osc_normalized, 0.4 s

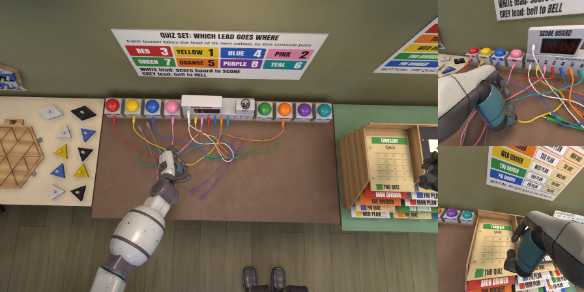R 659 -352 341, 0 20 -98, 91 -41 -9, 10, tips 24 37 133, 26 80 135, 9 54 92. L 741 504 62, 25 -35 -90, -82 -57 -1, 10, tips 24 -36 133, 26 -80 135, 9 -55 93. Base. Camera 544 338 1236, 22 0 -98, 2 -100 1

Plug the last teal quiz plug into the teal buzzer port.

[0.000, 0.000, 0.000, 0.000, 0.000, 0.000, 0.83, 0.000, 0.000, 0.000, 0.000, 0.000, 0.000, 0.000, 0.000, 0.000, 0.117, -0.096, -0.124, 0.000, 0.000, 0.000, 0.83, 0.000, 0.000, 0.000, 0.000, 0.000, 0.000, 0.000, 0.000, 0.000, 0.000, 0.000, 0.000]
